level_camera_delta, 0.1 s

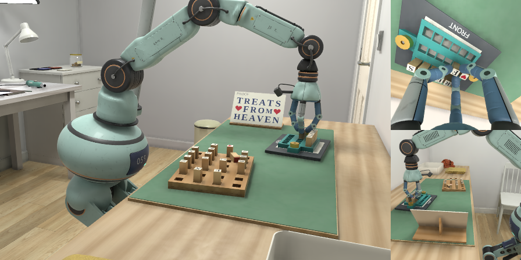R 348 278 1162, -1 100 -1, 45 2 89, 16, tips 0 -16 146, 15 8 146, -14 8 146. Base. Camera 345, 1 24 97, 100 -3 0

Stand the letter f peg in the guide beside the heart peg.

R500501500500500500485t500502499i497499499m503498499
